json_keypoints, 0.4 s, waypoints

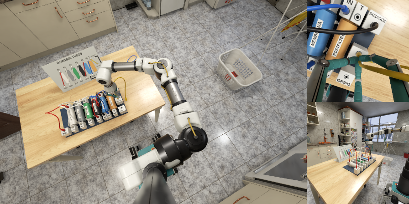R 567 44 120, 1 0 -100, -11 -99 0, 1, tips 0 -4 200, 7 4 201, -6 5 201. Base. Camera 46 -29 1123, 32 -16 -93, -44 -90 0
{"arm": {"points": [566.1, 44.0, 239.8, 568.3, 54.1, 119.8, 566.1, 33.5, 119.8], "thumb": [0.0, -3.7, 200.1], "index": [7.4, 4.2, 200.6], "middle": [-6.5, 4.8, 200.8]}, "base": [0.0, 0.0, 0.000]}

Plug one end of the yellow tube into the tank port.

{"arm": {"points": [565.6, 43.9, 228.7, 573.5, 106.7, 108.6, 559.7, -19.6, 108.8], "thumb": [0.0, 48.3, 165.1], "index": [-55.7, -31.6, 147.5], "middle": [58.5, -34.2, 144.8]}, "base": [0.0, -0.4, 0.000]}
